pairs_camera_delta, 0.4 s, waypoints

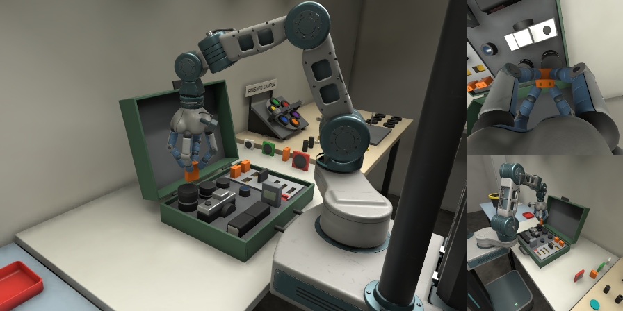R -114 20 967, -4 93 38, -99 -9 10, 28, tips 0 -24 157, 25 0 157, 0 23 157, -24 0 157. Base. Camera 563, 4 -92 -38

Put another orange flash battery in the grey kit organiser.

position x=+108 y=-15 z=+102 rotation rx=+0.7 ry=-13.5 rz=-5.8 grip=-15 thumb thumb_x=+0 thumb_y=+8 thumb_z=-3 index index_x=-13 index_y=+0 index_z=-5 middle middle_x=+0 middle_y=-14 middle_z=-6 ring ring_x=+14 ring_y=+0 ring_z=-6 | base forward=+0 left=+0 turn_left=+0.0
